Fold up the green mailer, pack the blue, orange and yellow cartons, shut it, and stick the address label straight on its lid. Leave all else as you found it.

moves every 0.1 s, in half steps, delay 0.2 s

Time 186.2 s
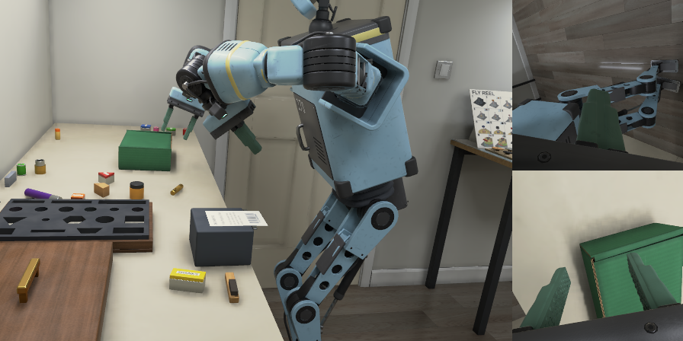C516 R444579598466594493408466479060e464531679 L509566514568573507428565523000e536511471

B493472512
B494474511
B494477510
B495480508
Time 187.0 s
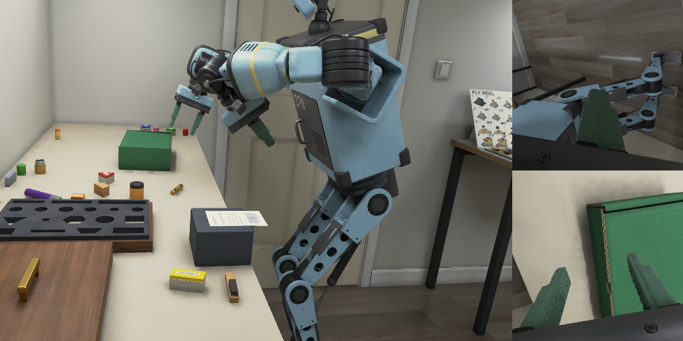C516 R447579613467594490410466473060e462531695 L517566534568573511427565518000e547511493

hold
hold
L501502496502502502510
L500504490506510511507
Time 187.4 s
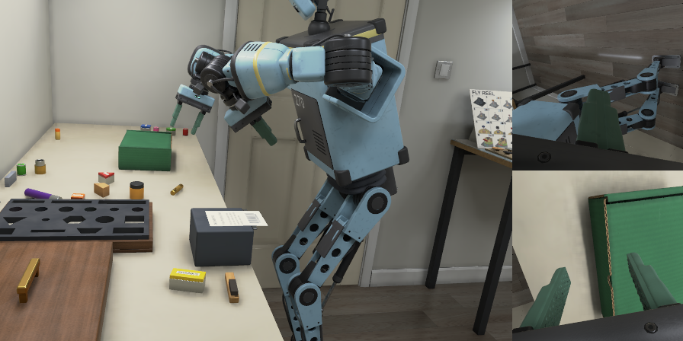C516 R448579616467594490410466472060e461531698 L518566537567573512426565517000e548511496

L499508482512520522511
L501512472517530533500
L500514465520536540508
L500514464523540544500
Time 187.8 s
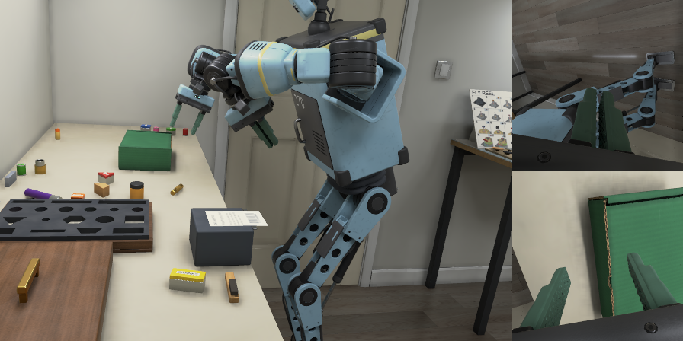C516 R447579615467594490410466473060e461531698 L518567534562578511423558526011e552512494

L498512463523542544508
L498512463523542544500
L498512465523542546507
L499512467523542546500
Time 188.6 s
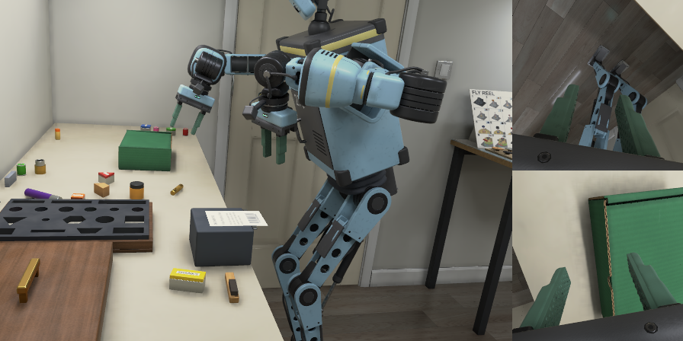C516 R448579615467594490410466472060e461531698 L517573519508597521441487580041e588526492

L501506470523542544507e547542520
L501506468519542544500
L503506468509540542507
L504510464486538536500
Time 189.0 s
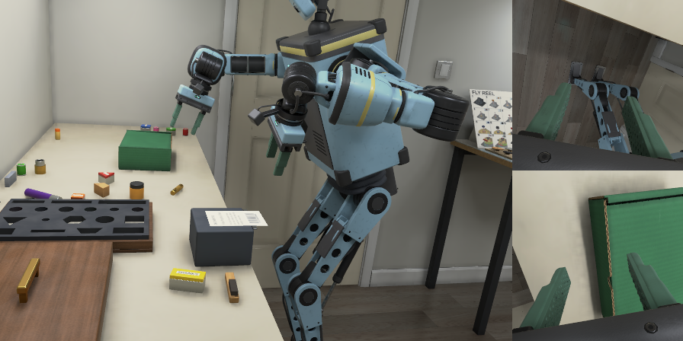C516 R448579615467594490410466472060e461531698 L517574512484590540478458588056e602534496

L505512458460536530508
L505510456451534526500
L503510456449532528507
L504510454449530528500e534528524
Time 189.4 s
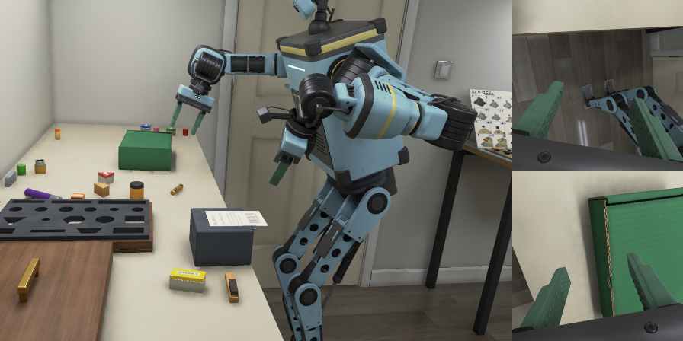C516 R448579615467594490410466472060e461531698 L518576504472588538517465592071e608538499

L504508454449530528507e536534528
L501508456449532528500
L501506456451532528507
L501504458451532528500
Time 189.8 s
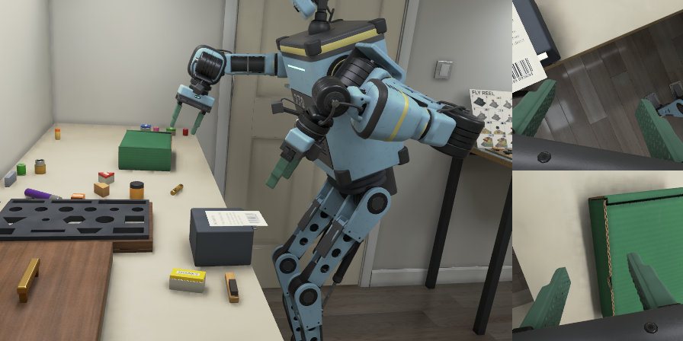C516 R448579615467594490410466472060e461531698 L519578494459590511542508590085e615544504

L501504460449532528507e539536543
L503504458449532528500e537540547
L503504460451532528507e533536546
L500502462451530528500
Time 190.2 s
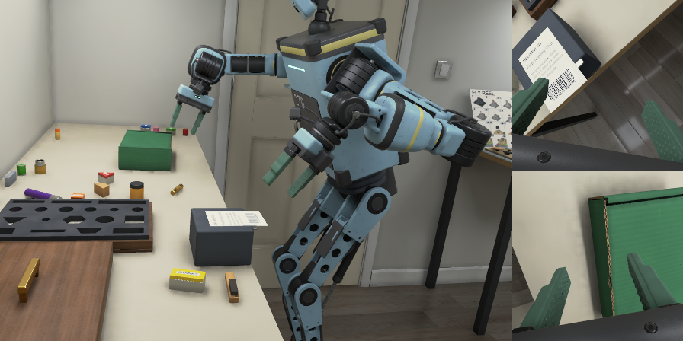C516 R448579615467594490410466472060e461531698 L519579485440580491556550566099e624550513

L502502464453528527504e527510533
L503500470460524522500e520502524
L502500478469520517500e514500514
L500500488482512509500e505498505
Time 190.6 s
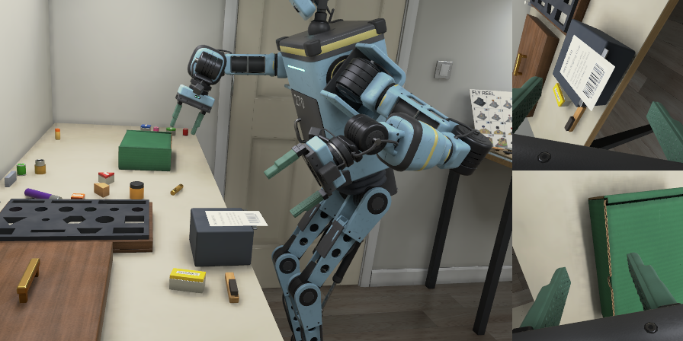C516 R448579615467594490410466472060e461531698 L519580476422560481554579529110e630556521

Le504500503
L500498500500500502500
hold
hold
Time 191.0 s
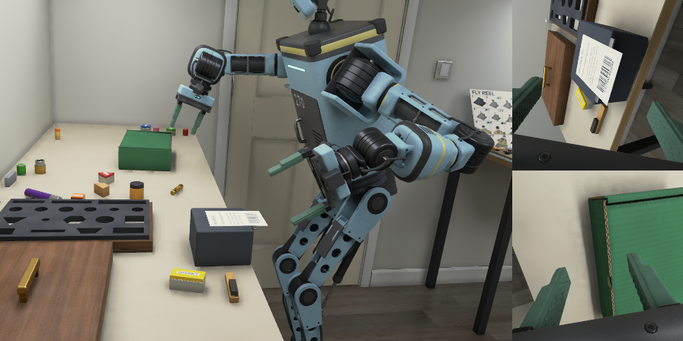C516 R447579615467594490410466473060e461531698 L520580473416550480549586511110e632556523

hold
hold
hold
L502500502
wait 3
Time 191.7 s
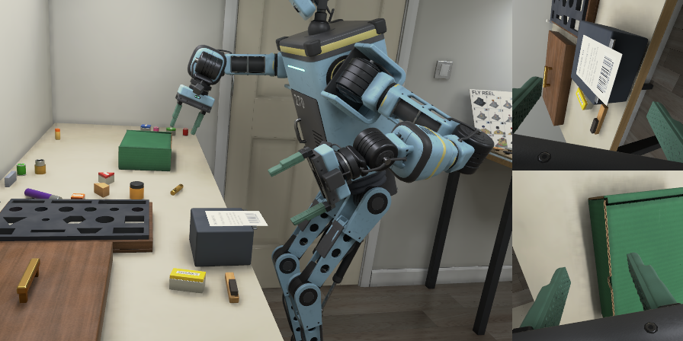C516 R448579615467594490410466472060e461531698 L520580473415550480548587512110e632556524

L486506498
L471512493
L457516491
L451518490
L449520489e460498463
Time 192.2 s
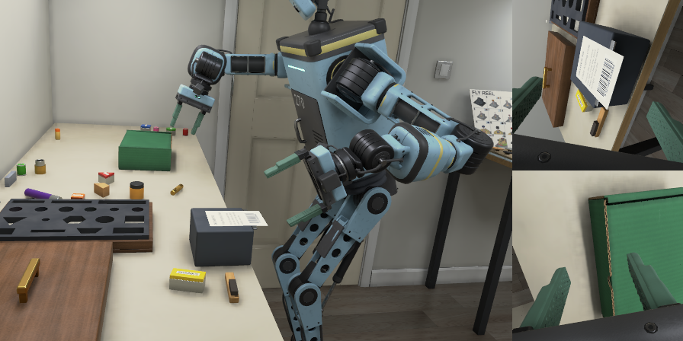C516 R448579615467594490410466472060e461531698 L517581473415550481548587511110e630556521

L447520489e458496462
L445520489e459476457
L447518489e457458452
L461512491e464460461
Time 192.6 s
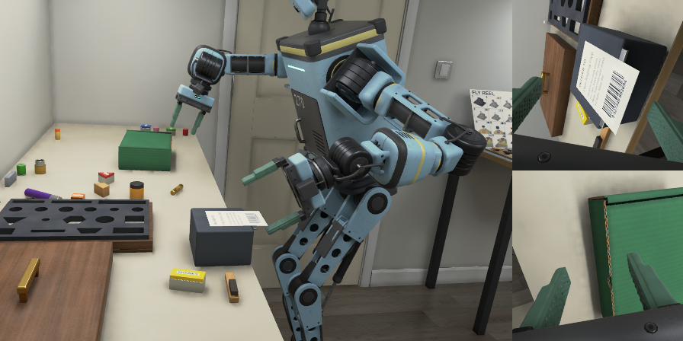C516 R448579615467594490410466472060e461531698 L505586470415550481548587511110e622554513

L475506494e476474476
L481502495e481482483
L476494496e479480482
L469492493e477480482
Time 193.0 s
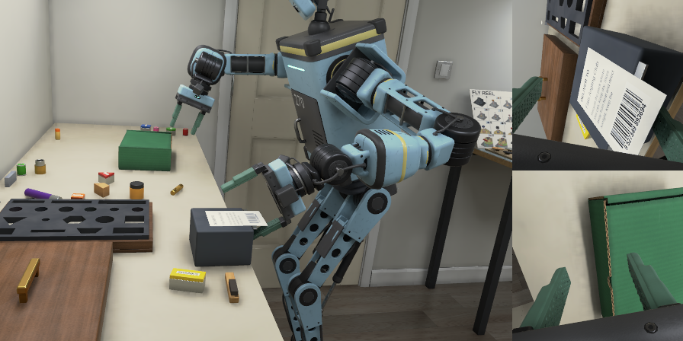C516 R448579615467594490410466472060e461531697 L497589469416551481549586512110e615547505

L467492492e474486484
L463490492e472486483
L463492492e472484483
L465492494e476488486
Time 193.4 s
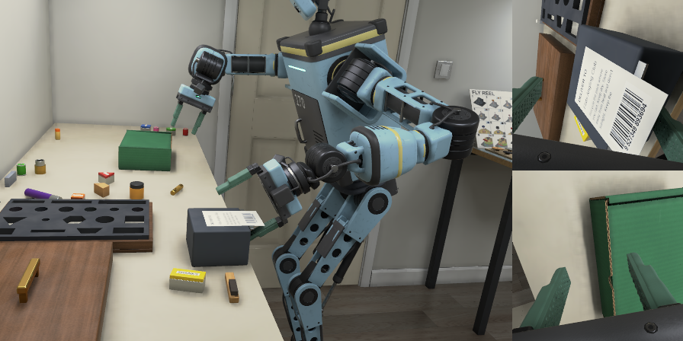C516 R448579615467594490410466472060e461531697 L495589468418553481552585513110e611543502

L468488495e480488488
L475488494e487496494
L481490495e492500497
L492494499e500500500
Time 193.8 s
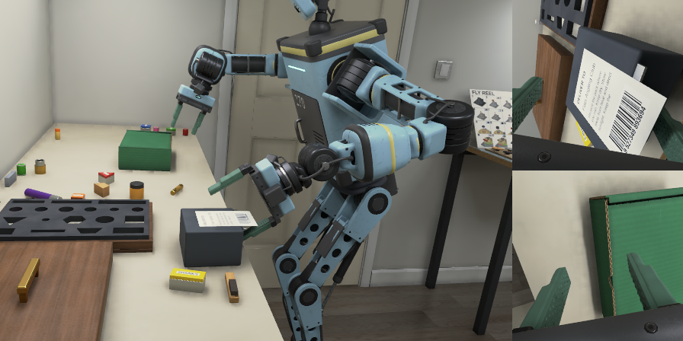C516 R448579615467594490410466472060e461531698 L492590467418554481552584513110e607539499

L506492501497500508491
L522494504
L533498508499500504475
L535500508
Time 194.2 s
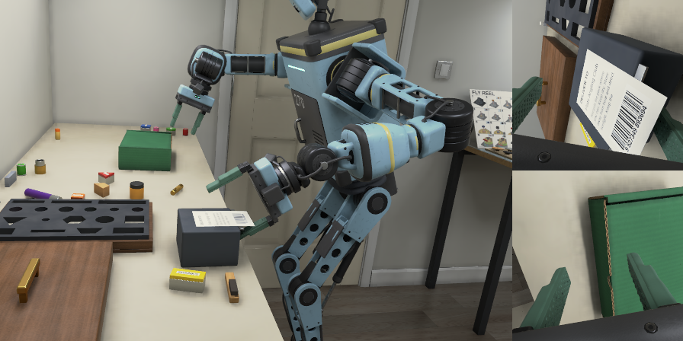C516 R447579615467594490410466473060e461531698 L491589467417552481550586512106e608539499

L531500507500500502477
L521500506
L513500504
L506500501
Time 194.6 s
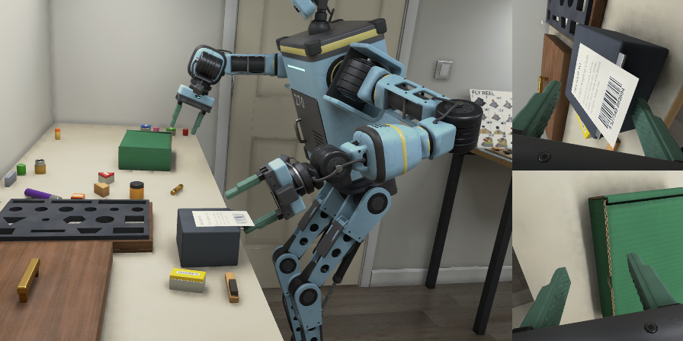C516 R448579615467594490410466473060e461531698 L498589469416550480549587512067e615539503

hold
L500500500
hold
L500500500500500500485
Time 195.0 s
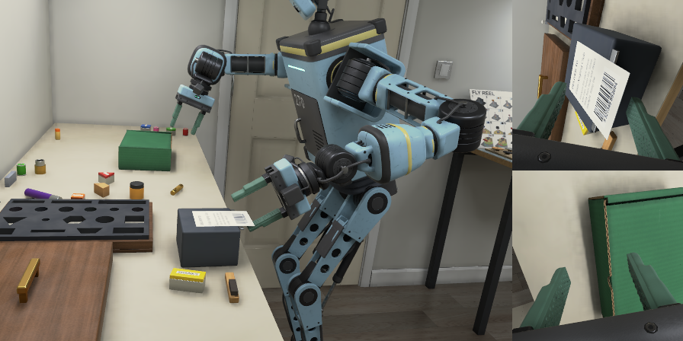C516 R448579615467594490410466472060e461531698 L500589469416550480549587512064e616539504

L500498500
L502498500500500500460
L502498500500498500460
L500500500500498500464
L498500500500500500500
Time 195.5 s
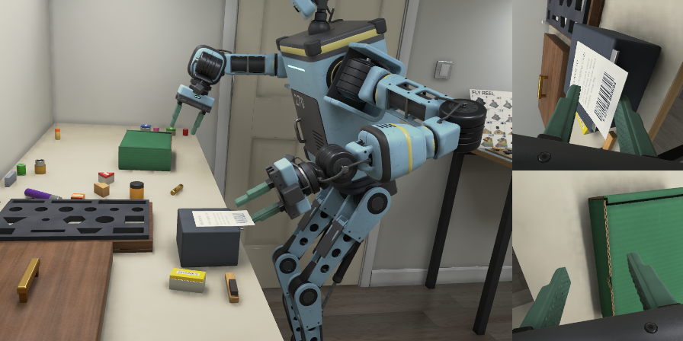C516 R447579615467594490410466472060e461531698 L500588469416550480549587512029e617539504

hold
L500500500
hold
hold
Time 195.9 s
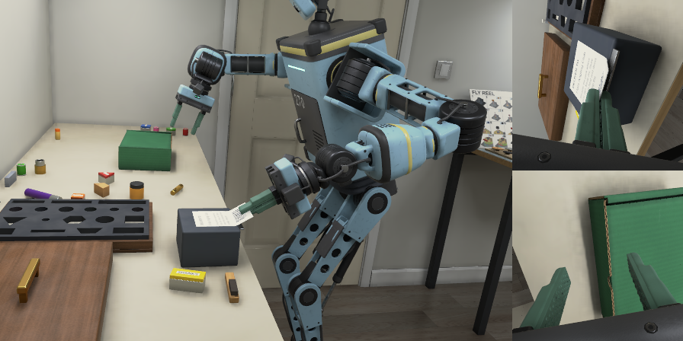C516 R448579615467594490410466472060e461531698 L500588469416550480549587512000e617539504

L498494500e502506502
L498486500
L500482500
L504480501
L506474501
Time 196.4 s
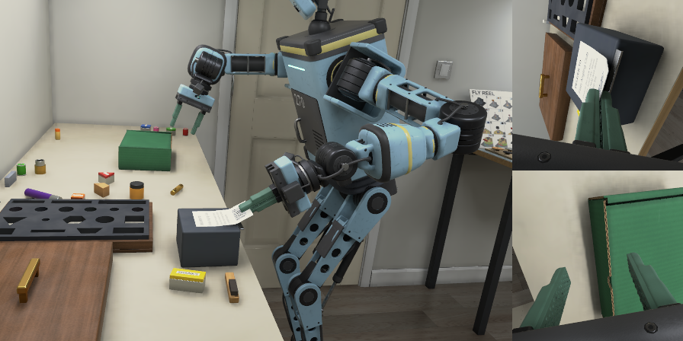C516 R448579615467594490410466473060e461531698 L500587469416550480549587512000e617540505

L504470501
L506464503e511504508
L508458503
L512450502
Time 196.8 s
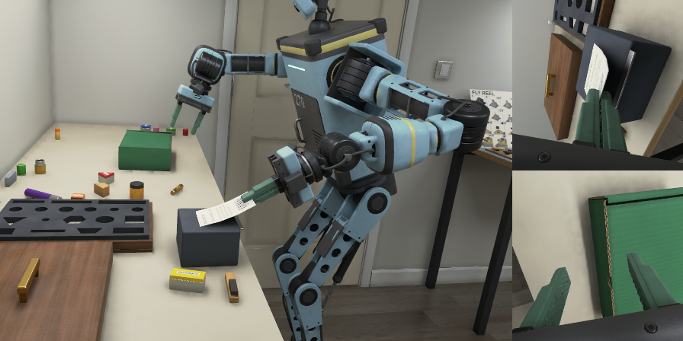C516 R448579615467594490410466472060e461531698 L501581469416550480549587512000e619539505

L516444503
L519440505e518500513
L519440505e518504513
L512460502
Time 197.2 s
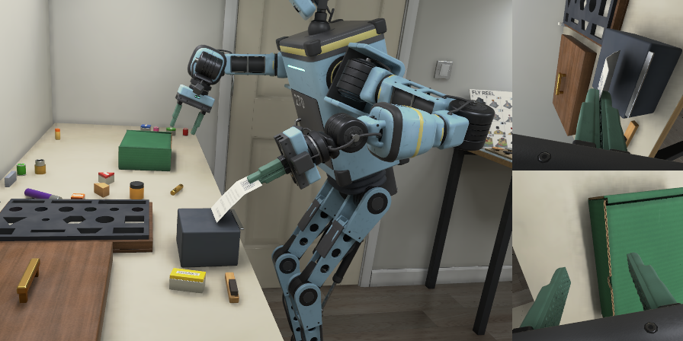C516 R448579615467594490410466472060e461531698 L504570470416550479549587512000e622539508

hold
hold
hold
L500500500
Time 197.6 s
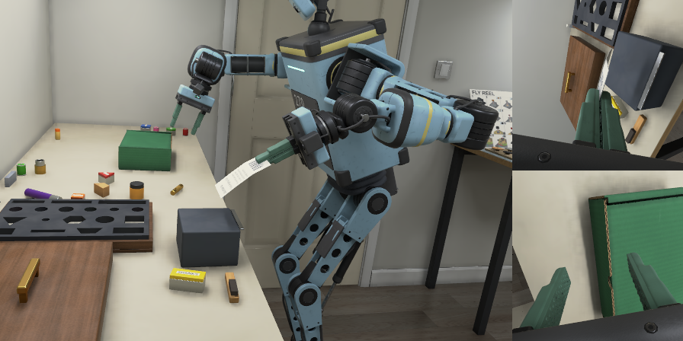C516 R448579615467594490410466472060e461532698 L506562471416550480549587512000e624539509

hold
R488498510501502496491 L488502512
R465494527501504492500 L466504533
R442490545502504486481e501498518 L444508555500502500500e468498476
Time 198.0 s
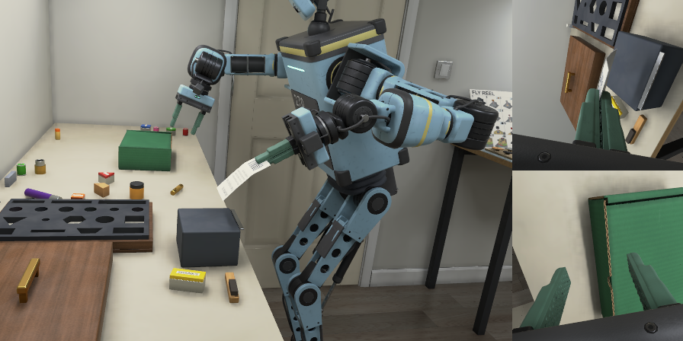C516 R448579615467594490410466472060e461532698 L506562471416550480549587512000e624539509

R425488558505506483500e502488535 L427510573e451502467
R416488567503508480484 L417510581e436498461
R411486570504508478500 L414512587500502500500e422490456
R411484570506508479486 L412510587
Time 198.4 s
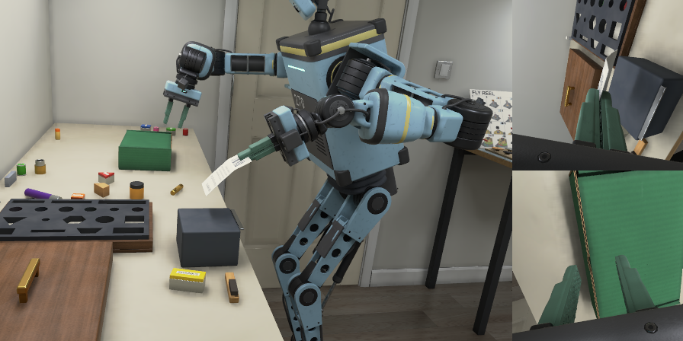C516 R436577624476597494406475475038e462530704 L495564482416550480549587511000e618538504

R413486569505508481500 L412510587
R421484560505508483490 L414510587
R435490550505508485500 L414512587500502500500
R458492533504504490500 L419508594e364448487
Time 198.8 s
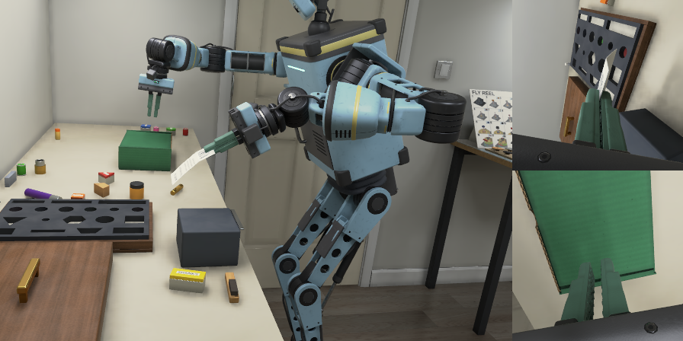C516 R417574640492600498402492481009e462528706 L476566501415550481549587510000e597533494

R481498515 L430504602e370466498
L441500610502502500500e372474511
L448496613e375472521
R502504500 L452498614
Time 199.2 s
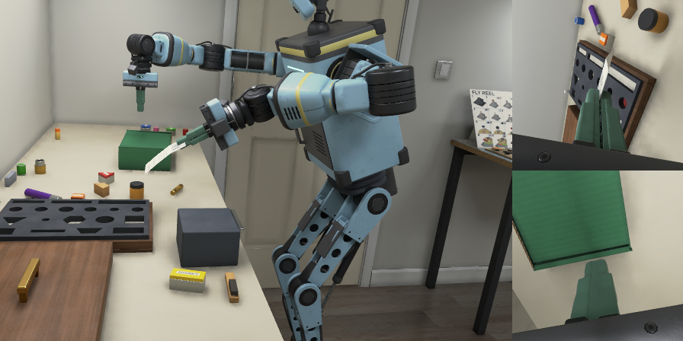C516 R407573647501600500401501484000e461526701 L458568522415550482549587510000e568522491

L452492616500502500500
L454494616
L456496616e385486566
L460496617500502500500e391486579
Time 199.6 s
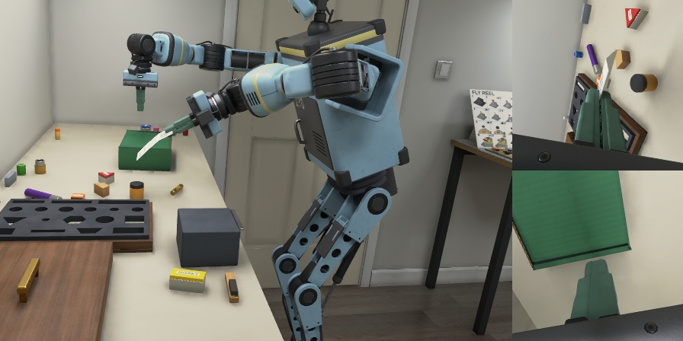C516 R407572647500600500401500484000e461526701 L447567547415550483549587510000e540517498

L462494619e401492585
L468500620500502498500e410500588
L468494620e422498590
L470494619500502500500e431498596
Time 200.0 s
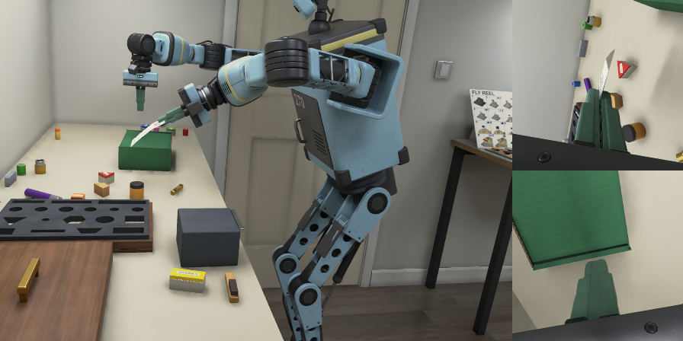C516 R407572647500600500401500484000e461526701 L438566572415550484549587509000e516515515

L469494621e438504601
L470496619500502500500e448506601
L470496615e459504601
L472496603500502500500e468508594
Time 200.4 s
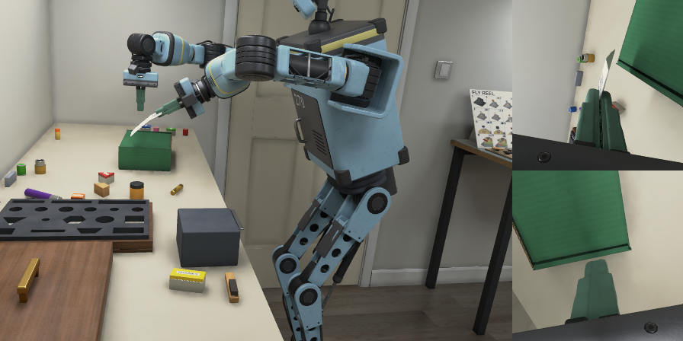C516 R407572647500600500401500484000e461526701 L431565599415550485549587509000e499515537

L479496586e479508578
L486496557e490504549
L494496523502502502500
L499502504
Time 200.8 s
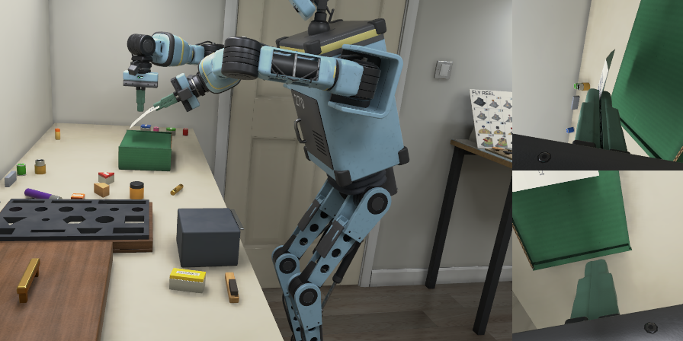C516 R407573648500600501401500484000e461526701 L425565622415551485550586508000e492517558

hold
hold
hold
hold
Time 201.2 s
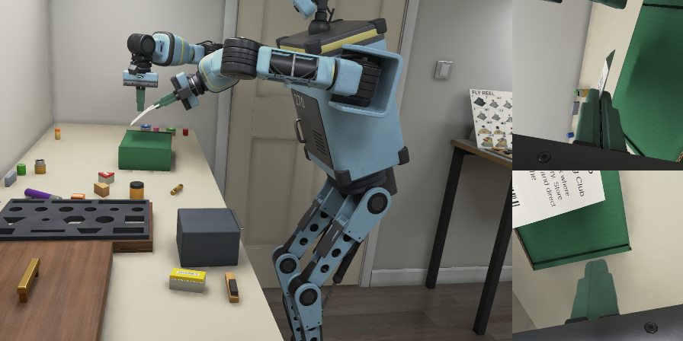C516 R407572647500600500401500484000e461526701 L424564625414550486549587508000e491517560

R500498500
R498498502
hold
R500500500
hold
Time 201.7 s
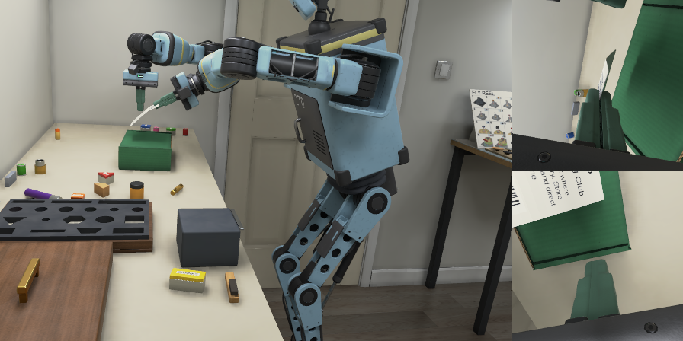C516 R407572648500600500401500484000e461525701 L424564625414550487549587508000e491517560

L498502500
L496518499
L494536499
L494542499
R501502496 L498540500
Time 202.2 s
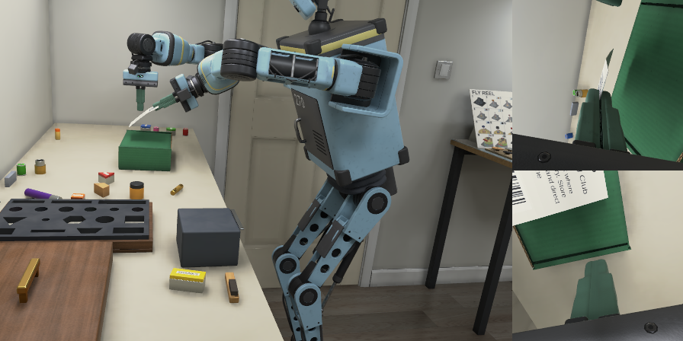C516 R407572648500600500401500484000e461525701 L424567625414550487549587508000e491518560

R502508478 L504538501
R503516456 L510534502
R507524436 L514532502e499512506
R507528424 L518530503
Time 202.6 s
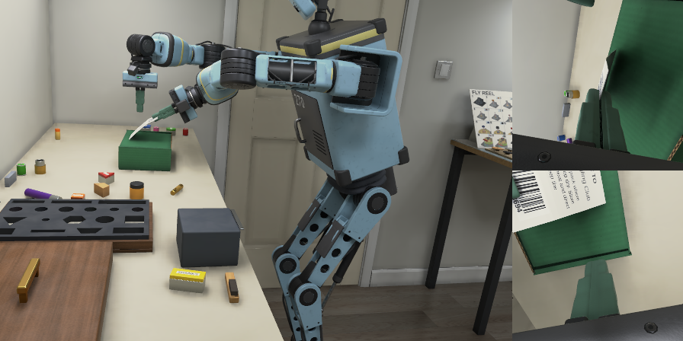C516 R407573644500600500401500484000e461526699 L424575625414550487549587508000e491524561

R505534420500502500500 L516530503
R507538422 L512532502
R507542448 L508534501
R502542478 L506530501
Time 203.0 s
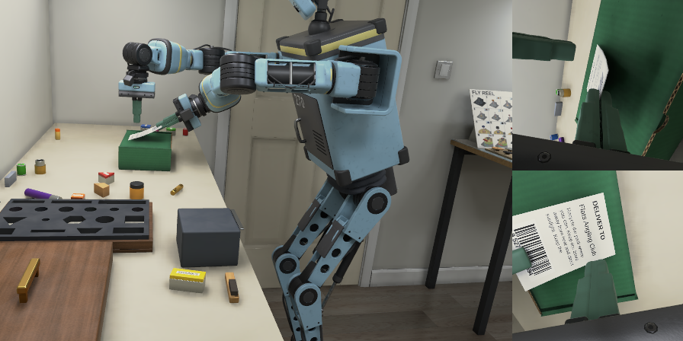C516 R408580628500600500401500485000e462528684 L427582625414550487549587508000e491527562

R499538496 L504520501
R500532500
R500516500 L500500500
R500506500
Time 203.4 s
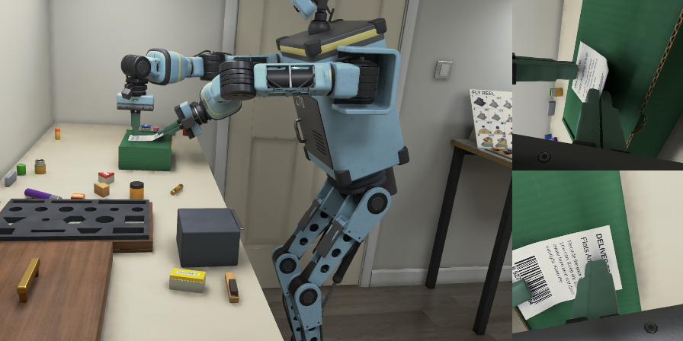C516 R409589623500600501401500485000e464533676 L428588625414550487549587508000e491531563

hold
hold
hold
R500504500
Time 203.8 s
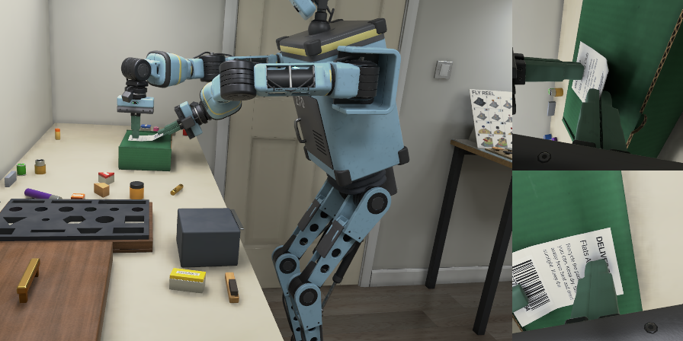C516 R409590623500600500401500485000e464534676 L428588625414550487549587508000e491531563

R500510500
R500512500
R500514500
hold
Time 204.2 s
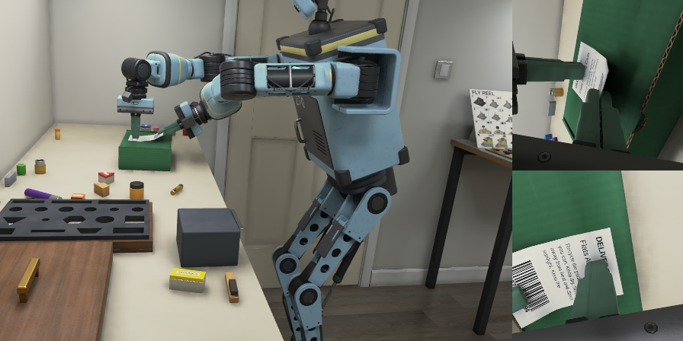C516 R409590623500600500401500485000e464534676 L428587625414550487549587508000e491531563

hold
L500494500500500500510
R500512500 L504488501
R500510500 L520482501
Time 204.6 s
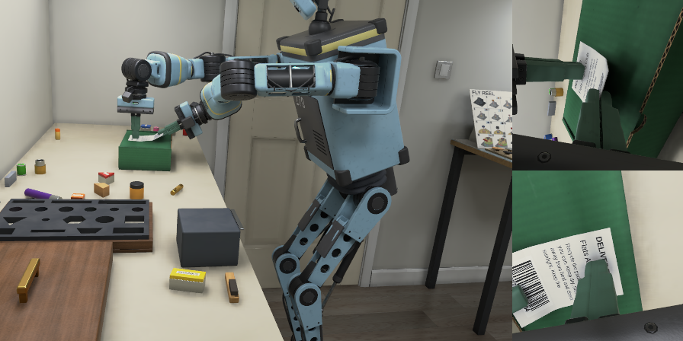C516 R409590623499600500401500485000e464534676 L428588625414550486549587508000e491531563

R500508500 L535476500e499478492
L545470485
L549470464500500498523
L530470440
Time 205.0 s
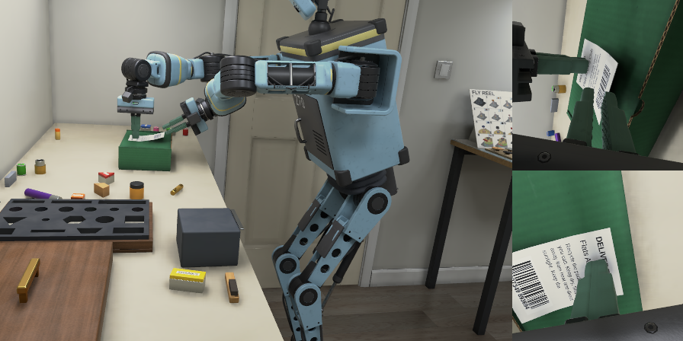C516 R409590623500600500401500485000e464534676 L434583625414550487549587508010e491529562

L507474424500500500531
L494474416e525470423
L492476414500500500528e531468424
L494476418
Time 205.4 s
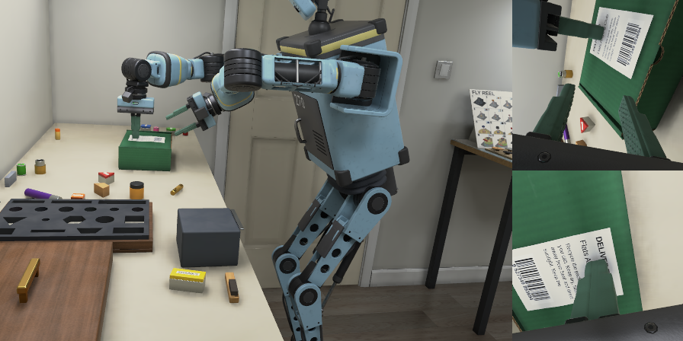C516 R409590623500600500401500485000e464534676 L439577611414550487549587508054e494524549

L493476424500500500519
L495482434
L495486448
L496492473
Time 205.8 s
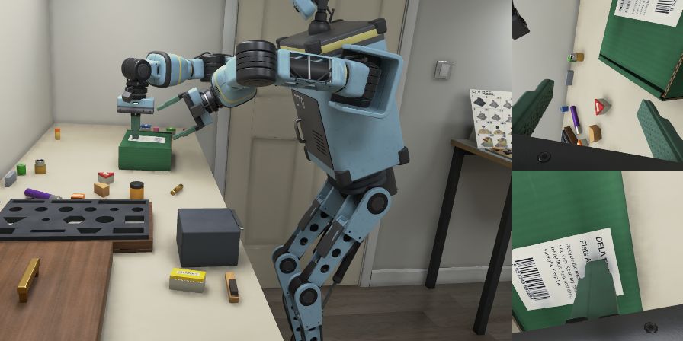C516 R409590623500600500401500485000e464534676 L438571594414550487549587508088e501518532

L497498491
hold
hold
hold
hold
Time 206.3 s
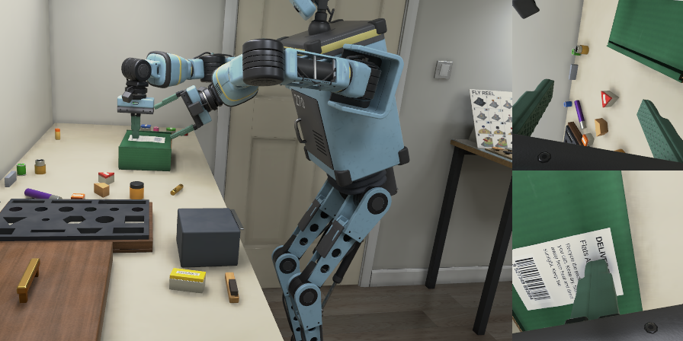C516 R409590623500600500401500485000e464534676 L438570589414550487549587508088e505517526

L498502500
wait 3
R500496500
R502486500
R518484503
R537490506
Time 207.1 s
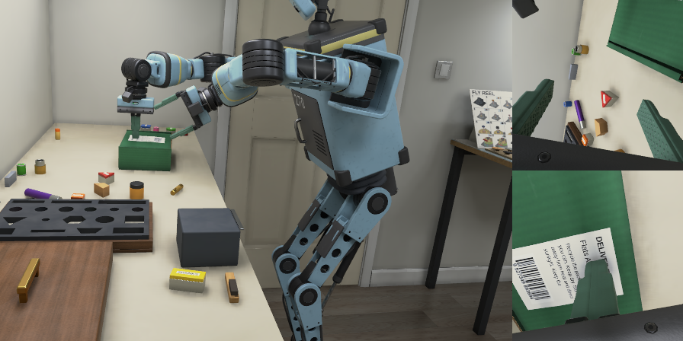C516 R409590623500600501401500485000e464534676 L438570589414550487550587508088e505517526

R545500510
R541506507
R526514504
R510518502
